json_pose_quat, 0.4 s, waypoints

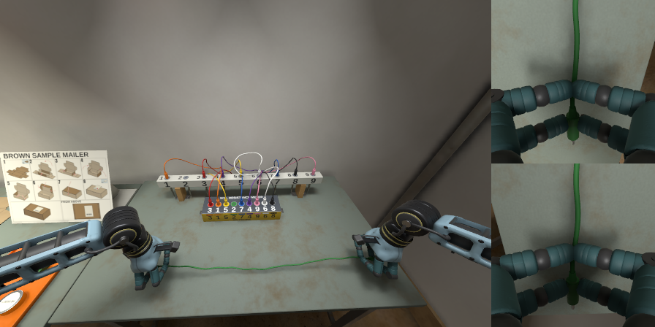R 361 -381 851, 0 10 -99, 100 -3 0, 0, tips 19 -6 108, 19 7 108, -19 10 107, -19 -11 107. L 360 241 851, 0 -9 -100, -100 -4 0, 0, tips 19 5 108, 19 -7 108, -19 -11 107, -19 11 107. Base. Camera 141 -4 1394, 81 -3 -59, -3 -100 0
{"right": {"position": [0.361, -0.381, 0.851], "rotation": [0.036, -0.717, -0.696, -0.037], "gripper": 0.000, "thumb": [0.019, -0.006, 0.108], "index": [0.019, 0.007, 0.108], "middle": [-0.019, 0.010, 0.107], "ring": [-0.019, -0.011, 0.107]}, "left": {"position": [0.360, 0.241, 0.851], "rotation": [0.030, 0.720, -0.693, 0.031], "gripper": 0.000, "thumb": [0.019, 0.005, 0.108], "index": [0.019, -0.007, 0.108], "middle": [-0.019, -0.011, 0.107], "ring": [-0.019, 0.011, 0.107]}, "base": [0.000, 0.000, 0.000]}

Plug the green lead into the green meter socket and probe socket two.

{"right": {"position": [0.406, -0.321, 0.985], "rotation": [0.166, -0.747, -0.610, -0.206], "thumb": [0.019, 0.002, 0.102], "index": [0.019, -0.006, 0.098], "middle": [-0.019, 0.000, 0.099], "ring": [-0.019, -0.001, 0.099]}, "left": {"position": [0.415, 0.261, 0.995], "rotation": [0.128, 0.767, -0.609, 0.157], "thumb": [0.019, -0.002, 0.102], "index": [0.019, 0.005, 0.098], "middle": [-0.019, -0.001, 0.099], "ring": [-0.019, 0.000, 0.099]}}
